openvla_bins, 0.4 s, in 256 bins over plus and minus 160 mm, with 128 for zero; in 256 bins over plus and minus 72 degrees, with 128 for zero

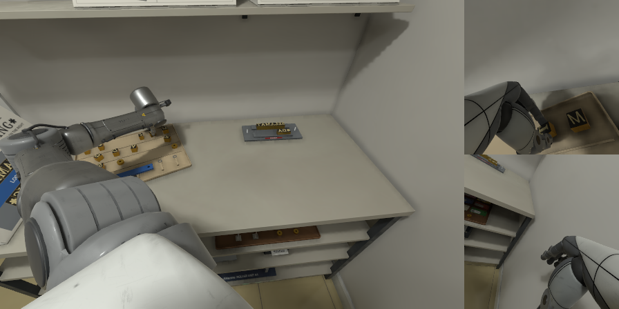R 533 385 265, 0 73 68, 42 -62 66, 104, tips 9 -10 133, 25 112 135, 6 113 135, -11 113 131. L -374 -107 911, 1 73 68, 67 51 -55, 6, tips 16 -33 134, 18 -63 135, 7 -48 77, -11 -44 69. Base. Head 50 43. Camera 1374, 0 -73 -68

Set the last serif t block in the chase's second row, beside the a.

128 128 128 128 128 128 255 128 128 128 128 128 128 128 128 128 128 128 128 160 111 107 128 137 136 0 128 128 128 128 128 128 128 128 126 128 128 124 128 128 128 128 128
